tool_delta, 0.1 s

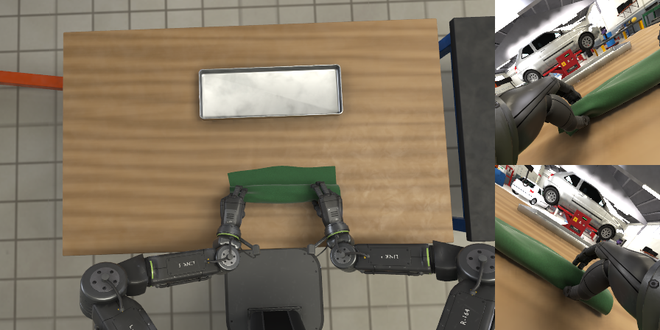R 188 1052 -6, -24 88 42, -3 -44 90, 40, tips 12 12 105, 20 65 106, 6 65 105, -8 34 55, -18 33 50. L -20 1057 -10, 21 88 43, 2 44 -90, 22, tips 13 -21 105, 20 -55 106, 5 -56 106, -9 -36 47, -18 -35 43. Base. Camera 1939, -1 100 8, 100 1 0

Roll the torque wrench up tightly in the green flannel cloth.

R499501504500500500479t500512500i500489500m500488500r500500499l499500499 L500500501500500500485t501477493i498513496m499510496r500501500l500500500 B500500500
